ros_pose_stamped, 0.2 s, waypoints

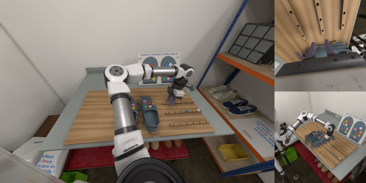R 709 -54 110, -15 12 -98, -91 -40 9, 31. Base. Camera 250 26 571, 71 23 -66, 31 -95 0
pose: {position: {x: 0.7091, y: -0.0536, z: 0.1104}, orientation: {x: -0.830, y: 0.550, z: 0.097, w: 0.008}}
gripper: {position: 0.0310}
base: {forward: 0.0000, left: 0.0000, turn_left: 0.000}

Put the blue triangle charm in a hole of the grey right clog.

pose: {position: {x: 0.7231, y: -0.1082, z: 0.0936}, orientation: {x: -0.832, y: 0.551, z: 0.059, w: 0.006}}
